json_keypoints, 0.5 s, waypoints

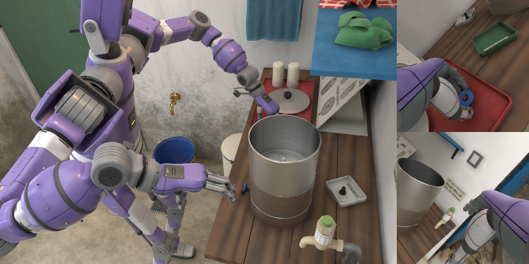R 379 -321 350, 29 10 -95, 90 30 31, 96, tips 15 -12 123, 21 106 124, 4 106 125, -13 107 122. L 461 318 20, 0 0 -100, -89 45 0, 37, tips 15 -21 125, 24 -73 126, 6 -73 126, -10 -40 66. Base. Camera 538 -721 921, -26 70 -66, 96 25 -12
{"right": {"points": [343.7, -332.4, 463.8, 326.6, -338.2, 331.8, 431.2, -303.0, 367.6], "thumb": [14.9, -12.0, 123.1], "index": [21.1, 105.7, 124.2], "middle": [4.0, 106.3, 125.3], "ring": [-12.5, 106.7, 121.6]}, "left": {"points": [461.0, 317.6, 140.4, 435.4, 331.0, 20.5, 486.0, 305.5, 20.3], "thumb": [15.0, -21.4, 124.9], "index": [24.0, -72.7, 125.8], "middle": [6.2, -73.4, 125.5], "ring": [-10.2, -40.2, 65.7]}, "base": [0.0, 0.0, 0.000]}

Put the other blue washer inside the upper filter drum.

{"right": {"points": [344.1, -332.1, 464.6, 326.6, -337.8, 332.6, 431.3, -302.7, 368.1]}, "left": {"points": [460.7, 317.7, 140.8, 445.2, 325.4, 20.9, 475.1, 310.7, 20.7], "thumb": [15.8, -33.3, 122.9], "index": [23.1, -63.9, 124.9], "middle": [6.2, -66.0, 124.5], "ring": [-10.2, -40.2, 62.7]}, "base": [0.3, 0.1, 0.000]}
